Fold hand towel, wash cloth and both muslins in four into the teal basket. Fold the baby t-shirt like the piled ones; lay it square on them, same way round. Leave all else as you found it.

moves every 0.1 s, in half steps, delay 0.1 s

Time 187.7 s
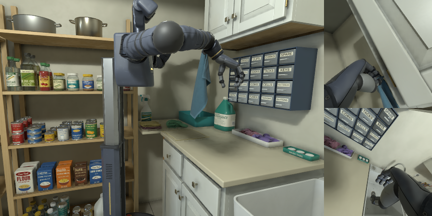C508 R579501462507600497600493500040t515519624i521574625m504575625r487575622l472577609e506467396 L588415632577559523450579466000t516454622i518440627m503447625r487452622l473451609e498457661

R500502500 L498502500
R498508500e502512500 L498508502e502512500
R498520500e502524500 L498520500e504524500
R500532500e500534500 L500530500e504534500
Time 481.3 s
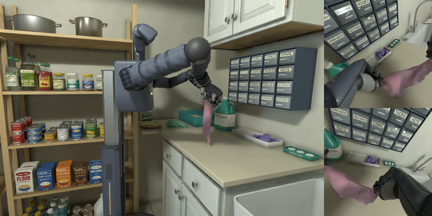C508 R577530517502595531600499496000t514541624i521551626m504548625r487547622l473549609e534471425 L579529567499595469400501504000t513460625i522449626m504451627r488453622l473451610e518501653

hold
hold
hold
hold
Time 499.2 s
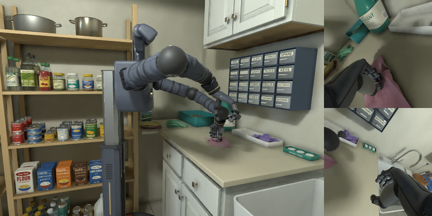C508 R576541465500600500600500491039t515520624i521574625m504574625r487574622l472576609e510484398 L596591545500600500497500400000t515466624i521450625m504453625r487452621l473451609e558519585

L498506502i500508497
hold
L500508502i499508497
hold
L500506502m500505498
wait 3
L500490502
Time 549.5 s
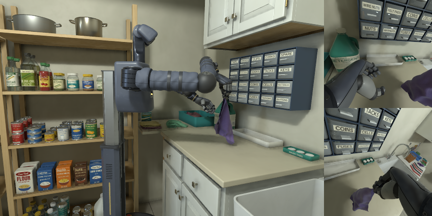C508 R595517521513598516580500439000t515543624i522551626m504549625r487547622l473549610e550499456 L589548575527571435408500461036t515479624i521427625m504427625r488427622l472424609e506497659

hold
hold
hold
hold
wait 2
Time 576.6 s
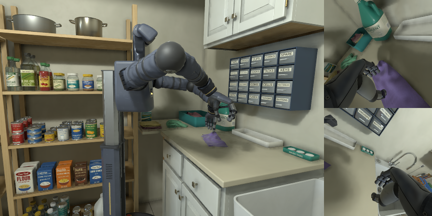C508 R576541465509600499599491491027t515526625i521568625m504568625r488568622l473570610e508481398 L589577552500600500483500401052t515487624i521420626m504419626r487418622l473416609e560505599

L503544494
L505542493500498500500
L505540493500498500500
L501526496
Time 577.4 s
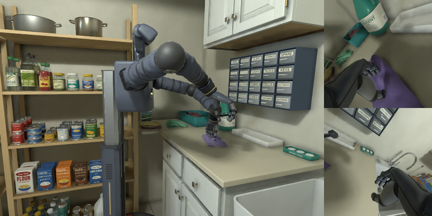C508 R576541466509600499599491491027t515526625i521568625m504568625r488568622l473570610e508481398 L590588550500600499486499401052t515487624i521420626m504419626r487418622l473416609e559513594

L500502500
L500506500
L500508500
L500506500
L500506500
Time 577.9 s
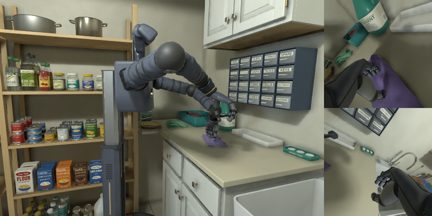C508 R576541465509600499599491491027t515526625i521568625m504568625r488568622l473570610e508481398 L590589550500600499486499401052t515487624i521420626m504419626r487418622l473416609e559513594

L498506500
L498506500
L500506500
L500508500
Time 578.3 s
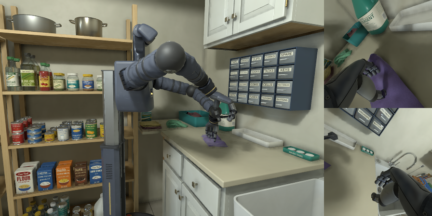C508 R576541465509600499599491491027t515526625i521568625m504568625r488568622l473570610e508481398 L590591550500600499486499401052t515487624i521420626m504419626r487418622l473416609e559514594

L500508500
L500508500
Li500499500
hold
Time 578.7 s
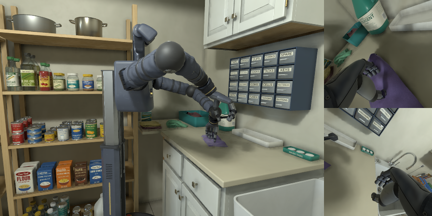C508 R576540465509600499599491491027t515526625i521568625m504568625r488568622l473570610e508481398 L590591550501600500486500401053t515487624i521420626m504419625r487418622l473416609e559515593

Li500499499
Lm501500500
hold
Lt500496500i500504500m500504500r500504500l500503500
Lt500495500i500505500r500505500l500504500
Li500505500m500504500r500505500
Lt500495500i500504500m500504500r500506500l500504500
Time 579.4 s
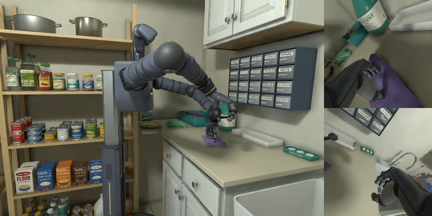C508 R576541466509600499599491491027t515526625i521568625m504568625r488568622l473570610e508481398 L590591550500600500486500401049t515486624i521422625m504422625r487421622l473419610e559515593

Li500504501m500504501r500506500l500504500
Lt500496500m500504501r500506500l500504500
Lt500496500i500504500m500504500r500506500l500504500
Lt500496500i500506500m500505500r500506500l500504500
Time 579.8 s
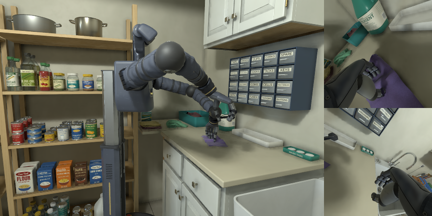C508 R576541466509600499599491491027t515526625i521568625m504568625r488568622l473570610e508481398 L590591550501600500486500401041t515482624i521425626m504426625r487429622l473424609e559515593

Lt500496500m500505500r500506500l500504500
Lt500495500i500505500m500504500r500506500l500504500
Lt500495500i500505500m500505500r500506500l500504500
Lt500495500i500505500m500505500r500506500l500505500
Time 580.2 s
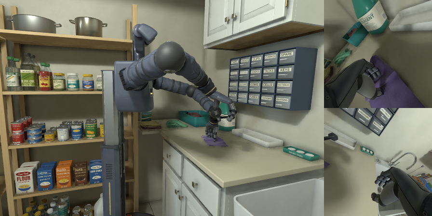C508 R576541465509600499599491491027t515526625i521568625m504568625r488568622l473570610e508481398 L590591550501600500486500401032t515478624i521430625m504432625r487436622l473429609e559515593

Lt500495500i500505500m500505500r500506499l500505500
L500506502t500495500i500505500m500505500r500506499l500506500
Lt501494500i500505500m500505500r500506500l500506500
Lt501494500i500505500m500505500l500506500
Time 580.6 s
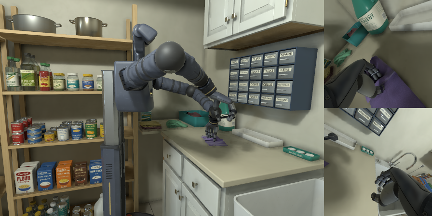C508 R576541465509600499599491491027t515526625i521568625m504568625r488568622l473570610e508481398 L590591550501600500486500401021t514473625i521436625m504438625r487444621l473435610e559515593

Lt500494500i500506500m500505500r500505500l500506500
Lt500493500i500506500m500505500r500506500l500506500
Lt500493500i500506500m500505500l500506500
Lt500492500i500506500m500505500l500506500
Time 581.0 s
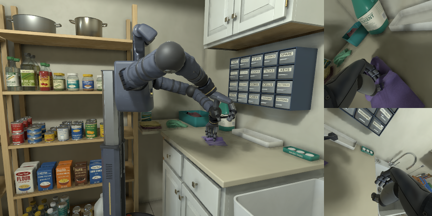C508 R576541465509600499599491491027t515526625i521568625m504568625r488568622l473570610e508481398 L591591550501600499486499401010t515468625i521442626m504444625r487450622l472443610e559515593

L498508502t500492499i500507499m500505500l500506500
Lt500496499i500507499m500506500
Li500507498m500506499
Lt500489497i499504498m500502498
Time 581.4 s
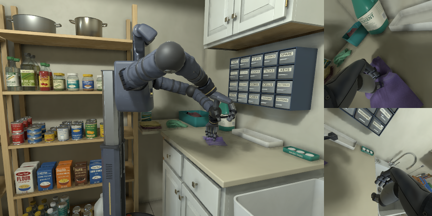C508 R576541465509600499599491491027t515526625i521568625m504568625r488568622l473570610e508481398 L590591550501600499486499401002t515465626i521448626m504448626r487453622l472450610e559515593

L500508500t501482495i499505498m500502498
L500506500t501478493i499507497m501503498
hold
hold
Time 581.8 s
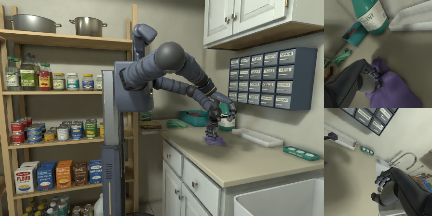C508 R576541465509600499599491491027t515526625i521568625m504568625r488568622l473570610e508481398 L591591550500600499486499401000t516462625i521448626m504449626r487453622l472450610e559515593

hold
L500508500
hold
hold
hold
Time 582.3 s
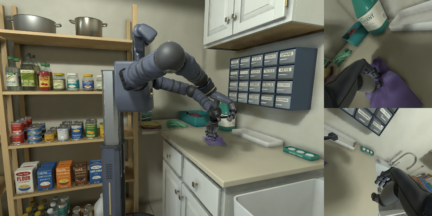C508 R576541466509600499599491491027t515526625i521568625m504568625r488568622l473570610e508481398 L590591550500600499486499401000t516462625i521448626m504449626r487453622l472450610e559515593

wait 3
L500490502
L500472502
L500458500
L498452500
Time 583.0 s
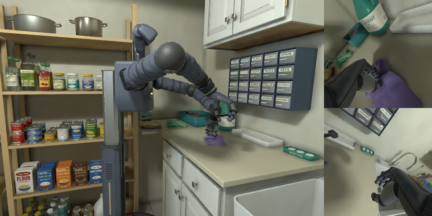C508 R576541466509600499599491491027t515526625i521568625m504568625r488568622l473570610e508481398 L591587550500600499486499401000t515461625i521447626m505449626r487453622l472450610e559513594

L498448500502502502500e505468505
L500444502e506456503
L500444502500502500500e507444505
L500444504498502500500e505440507
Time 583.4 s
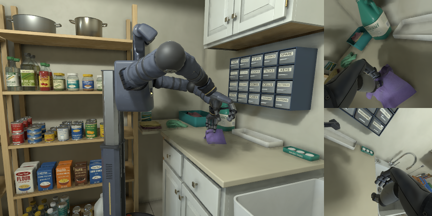C508 R576540465509600499599491491027t515526625i521568625m504568625r488568622l473570610e508480398 L590576550500600500485500401000t515461625i521447626m505449626r487453622l472450610e560506596

L499444506498504502500e501438512
L497446510498506500500e498440514
L498450514498506500500e494438519
L498452516498504502500e492440517
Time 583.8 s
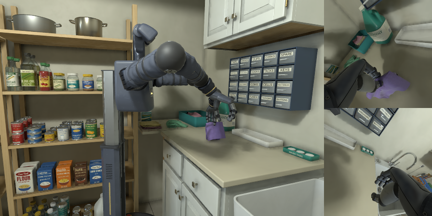C508 R576540465509600499599491491027t515526625i521568625m504568625r488568622l473570610e508481398 L590564552500600498481498402000t515461625i521447626m505449626r487453622l472451610e560493598

L498456514498504502500e492448513
L498464512498504500500e490462519
L499478508e494480513
hold
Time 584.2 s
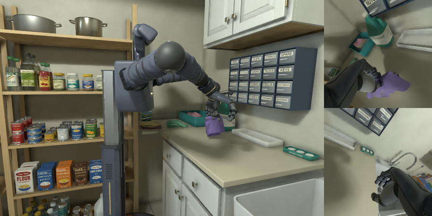C508 R576541465509600499599491491027t515526625i521568625m504568625r488568622l473570610e508481398 L590556555499600497479497402000t515461625i521447626m505449626r487453622l472451610e559482602

hold
hold
hold
L498500500
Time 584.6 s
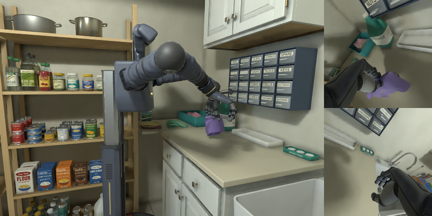C508 R576541465509600499599491491027t515526625i521568625m504568625r488568622l473570610e508481398 L590555555499600497479497402000t515461625i521447626m505449626r487453622l472451610e558482602

hold
hold
hold
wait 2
L496494517498504500500
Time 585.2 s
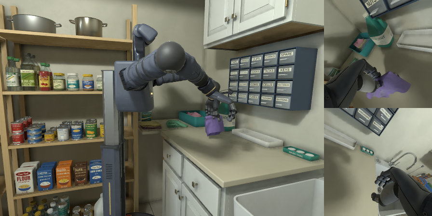C508 R576541465509600499599491491027t515526625i521568625m504568625r488568622l473570610e508481398 L590555555499600497479497402000t515461625i521447626m505449626r487453622l472451610e558482602

L494488533496508500500
L491484543496510500500
L492484545496510500500
L492486545496510502500
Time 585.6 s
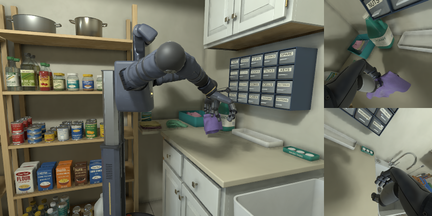C508 R576541466509600499599491491027t515526625i521568625m504568625r488568622l473570610e508481398 L588553562498600495473495404000t515461625i521447626m505449626r487453622l472451610e556480609

L490486546498510502500
L490484548498512502500e470486552
L490484552496512502500e465488557
L489486554496512500500e461494559
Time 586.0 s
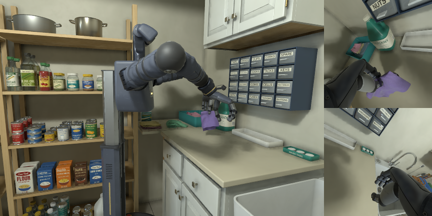C508 R576541465509600499599491491027t515526625i521568625m504568625r488568622l473570610e508481398 L586550572496600493465492407000t515461625i521447626m505449626r487453622l472451610e550478621

L487488556496512500500e457498560
L489488556496512502500e453500560
L489490556496514502500e449506561
L487492558496514502500e445508559
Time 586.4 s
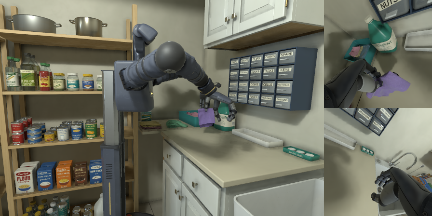C508 R576541466509600499599491491027t515526625i521568625m504568625r488568622l473570610e508481398 L583547584494599490457488411000t515461625i521447626m505449626r487453622l472451610e541477634

L487492560496514500500e441510558
L488496562496514502500e438516556
L488496562494516503500e436518550
L486498564495518505500e430518549
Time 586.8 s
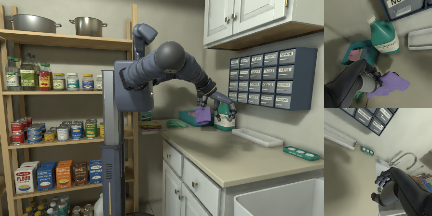C508 R576541466509600499599491491027t515526625i521568625m504568625r488568622l473570610e508480398 L581546597492599487447485416000t515461625i521447626m505449626r487453622l472451610e528480646

L486498564497520504500
L486498564497520504500
L486496564497518504500
L486498566497518504500
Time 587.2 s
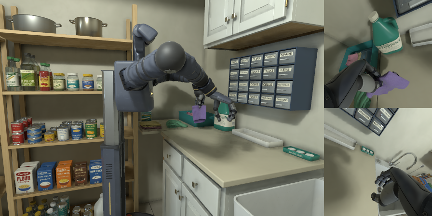C508 R576541466509600499599491491027t515526625i521568625m504568625r488568622l473570610e508481398 L577545611486598485436480426000t515461625i521447626m505449626r487453622l472451610e513485656

L486498568495520505500
L486498568494520503500
L486498568496520502500
L486500568497520504500
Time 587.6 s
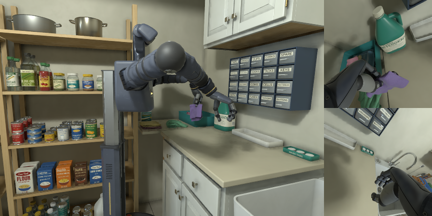C508 R576541466509600499599491491027t515526625i521568625m504568625r488568622l473570610e508481398 L574545625481597484427475436000t515461625i521447626m505449626r487453622l472451610e498492661

L486500568497518504500
L485500570497518504500
L485502574498520502500
L483502575500520502500
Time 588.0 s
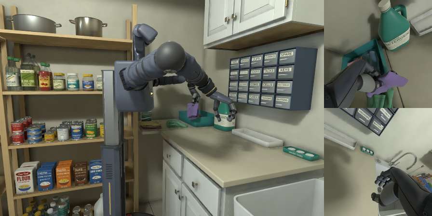C508 R576541466509600499599491491027t515526625i521568625m504568625r488568622l473570610e508481398 L571545641476596484420471448000t515461625i521447626m505449626r487453622l472451610e488497663

L483502575500518502500e468520500
L489502570498518502500e478522499
L492504564500518502500e486512500
L501508554502518500500e492504499
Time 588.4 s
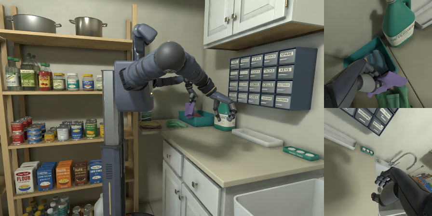C508 R576540466509600499599491491027t515526625i521568625m504568625r488568622l473570610e508481398 L568545656473595487413470460000t515461625i521447626m505449626r487453622l472451610e481501663

L510512547501516496500
L528516545503512492500
L541524541505508489500
L552528532505504489500
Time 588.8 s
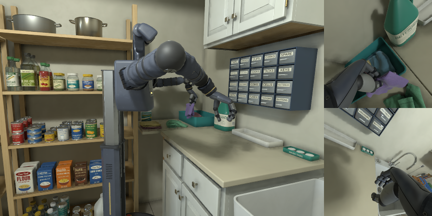C508 R576541466509600499599491491027t515526625i521568625m504568625r488568622l473570610e508480398 L572548667475596491409474469000t515461625i521447626m505449626r487453622l472451610e481501663

L553528524505502489500
L553530518505502489500
L550532514502500488500
L546532514502500488500
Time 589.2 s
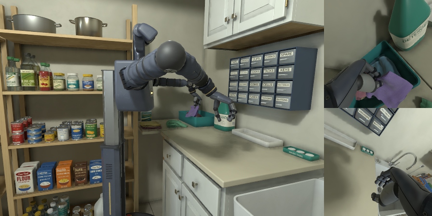C508 R576541466509600499599491491027t515526625i521568625m504568625r488568622l473570610e508480398 L583555672482598495406481470000t515461625i521447626m505449626r487453622l472451610e488497663

L544532515503500490500
L542534513505500489500
L542536511505500489500e535496494
L538536511503500490500e535502494
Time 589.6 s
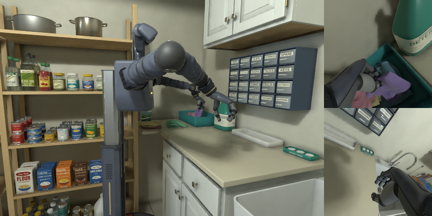C508 R576541466509600499599491491027t515526625i521568625m504568625r488568622l473570610e508480398 L593563676490599497405489470000t515461625i521447626m505449626r487453622l472451610e497494662

L536534512503500490500e535506492
L533534510503500492500e535504492
Re500500498 L531536508503500492500e535506490
L529534508503500492500
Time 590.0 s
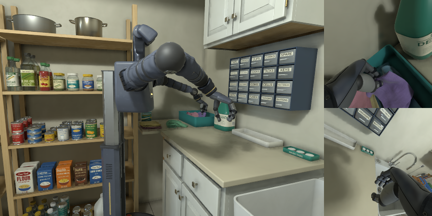C508 R576541466509600499599491491027t515526625i521568625m504568625r488568622l473570610e508481398 L601570678496600499405496470000t515461625i521447626m505449626r487453622l472451610e504494660

L527534509503500492500
L527532509503500492500
L523530507501498494500
L513518504501498496500
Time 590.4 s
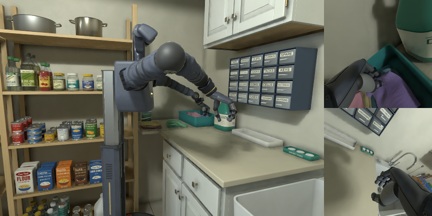C508 R576541466509600499599491491027t515526625i521568625m504568625r488568622l473570610e508481398 L607578680502600500405502470000t515461625i521447626m505449626r487453622l472451610e512496657

hold
hold
hold
L500500500
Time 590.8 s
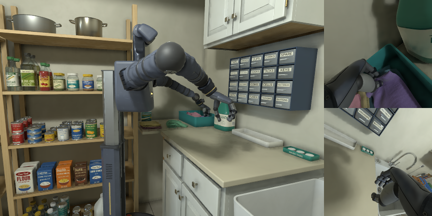C508 R576541466509600499599491491027t515526625i521568625m504568625r488568622l473570610e508481398 L608579680503600501405504469000t515461625i521447626m505449626r487453622l472451610e514497656

hold
hold
hold
Lt501489496i499504498m500500499r500495500l499496500
Lt500503499i500491501m499490500r500490500l498487501
